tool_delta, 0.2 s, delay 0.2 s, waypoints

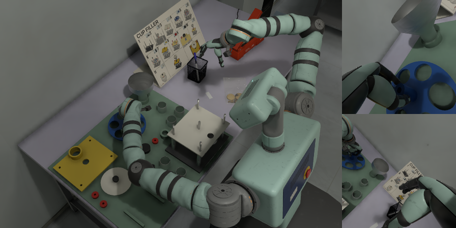R 151 898 1005, 0 100 0, -78 0 62, 81, tips 13 -10 103, 18 89 104, 3 90 105. L -215 1175 924, 0 100 0, 60 0 -80, 10, tips 13 -23 104, 13 -54 105, 5 -36 60. Base. Camera 1993, -1 78 63, 100 1 0

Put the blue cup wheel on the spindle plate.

R500499499500500500500 L504506443500500500490t502482494i503518493m500500496 B500500500
